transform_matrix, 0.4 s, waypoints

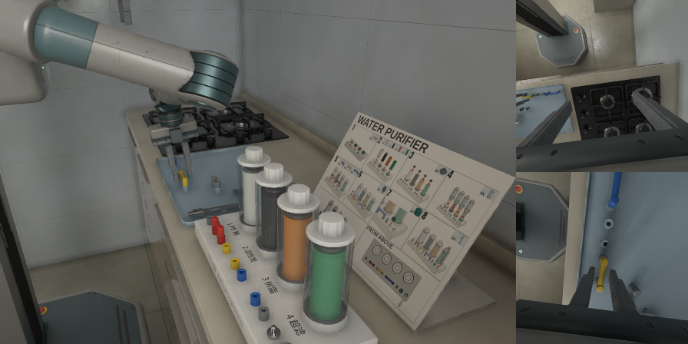R 440 -85 39, 10 0 -100, 100 0 10, 30. L 381 416 452, 0 0 -100, 0 100 0, 128. Base. Camera 239 -1180 532, 34 85 -40, 93 -38 -1
right matrix: 0.003 0.995 0.099 0.440 1.000 -0.003 0.001 -0.085 0.001 0.099 -0.995 0.039; gripper: 0.030
left matrix: -1.000 -0.001 -0.002 0.381 -0.001 1.000 0.000 0.416 0.002 0.000 -1.000 0.452; gripper: 0.128
base: 0.000 0.000 0.000

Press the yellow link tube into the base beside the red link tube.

right matrix: 0.003 0.995 0.098 0.439 1.000 -0.003 0.000 -0.084 0.000 0.098 -0.995 0.038; gripper: 0.000
left matrix: -1.000 -0.002 0.000 0.381 -0.002 1.000 0.001 0.415 0.000 0.001 -1.000 0.452
